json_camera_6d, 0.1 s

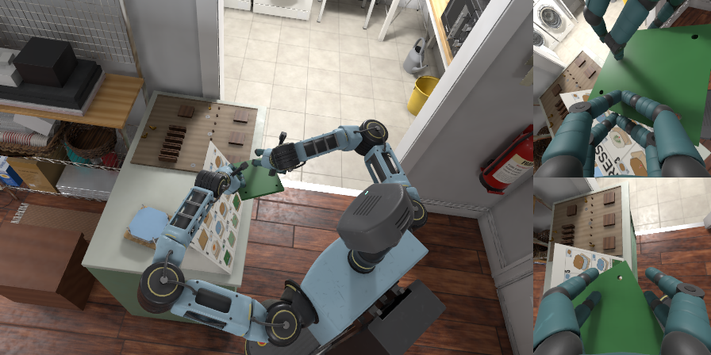R 4 -52 1216, -23 4 97, 94 28 21, 60, tips 19 -38 131, 19 38 131, -19 38 131, -19 -38 131. L -102 3 1172, 23 -7 97, 57 82 -8, 0, tips 18 5 130, 19 -6 131, -19 -11 133, -19 -1 127. Base. Camera 2142, 9 -55 -83
{"right": {"position": [0.004, -0.052, 1.216], "rotation": [0.265, -0.959, 0.099, 0.936, 0.280, 0.211], "gripper": 0.060, "thumb": [0.019, -0.038, 0.131], "index": [0.019, 0.038, 0.131], "middle": [-0.019, 0.038, 0.131], "ring": [-0.019, -0.038, 0.131]}, "left": {"position": [-0.102, 0.003, 1.172], "rotation": [0.792, -0.567, -0.228, 0.565, 0.821, -0.078], "gripper": 0.000, "thumb": [0.018, 0.005, 0.130], "index": [0.019, -0.006, 0.131], "middle": [-0.019, -0.011, 0.133], "ring": [-0.019, -0.001, 0.127]}, "base": [0.000, 0.000, 0.000]}

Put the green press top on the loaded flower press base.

{"right": {"position": [0.001, -0.051, 1.214], "rotation": [0.278, -0.955, 0.106, 0.931, 0.295, 0.213], "gripper": 0.060, "thumb": [0.019, -0.038, 0.131], "index": [0.019, 0.038, 0.131], "middle": [-0.019, 0.009, 0.124], "ring": [-0.019, -0.037, 0.131]}, "left": {"position": [-0.097, 0.002, 1.174], "rotation": [0.790, -0.567, -0.234, 0.565, 0.821, -0.081], "gripper": 0.000, "thumb": [0.018, 0.003, 0.129], "index": [0.019, 0.001, 0.127], "middle": [-0.019, 0.002, 0.128], "ring": [-0.019, -0.002, 0.127]}, "base": [-0.024, 0.037, -0.038]}
